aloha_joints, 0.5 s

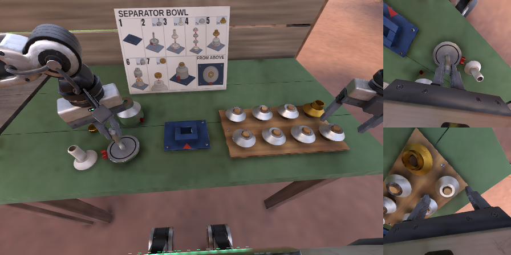R joints 105 84 -110 99 -89 85 -135, 383 -462 85, 0 0 -100, -50 -87 0, 86. L joints 92 55 -91 124 -89 90 -84, 361 193 105, 0 0 -100, -46 89 0, 15. Torso joints 377. Base. Head -3 52. Camera 115 -3 424, 62 -3 -78, -4 -100 0
[1.598, 0.958, -1.591, 2.160, -1.559, 1.563, -1.460, 0.14, 1.832, 1.466, -1.912, 1.731, -1.558, 1.486, -2.363, 0.78, 0.377, 0.000, 0.000, 0.000, -0.045, 0.902]

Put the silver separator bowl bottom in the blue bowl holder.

[1.656, 0.906, -1.553, 2.132, -1.483, 1.614, -1.237, 0.00, 1.831, 1.466, -1.913, 1.731, -1.558, 1.485, -2.364, 0.78, 0.378, 0.000, 0.000, 0.000, -0.044, 0.900]
